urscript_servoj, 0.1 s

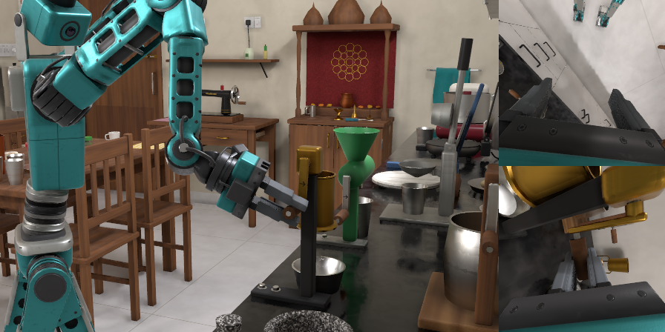R joints 136 25 128 122 146 63 125, 377 -587 193, 78 -44 -45, 33 -33 89, 21. L joints 132 7 -92 85 131 -97 80, 344 -43 407, 0 0 -100, 0 100 0, 94. Torso joints 238. Camera -43 -1416 456, 37 91 -20, 93 -38 -1
servoj([2.3703, 0.4348, 2.2377, 2.1258, 2.5493, 1.0968, 2.1738]) # right
rq_move(197) # right
servoj([2.2959, 0.1167, -1.5990, 1.4766, 2.2851, -1.6883, 1.3935]) # left
rq_move(0) # left
set_torso([0.238])

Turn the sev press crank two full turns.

servoj([2.3629, 0.4343, 2.2433, 2.1135, 2.5607, 1.0968, 2.1695]) # right
rq_move(148) # right
servoj([2.2945, 0.1178, -1.5999, 1.4791, 2.2841, -1.6863, 1.3939]) # left
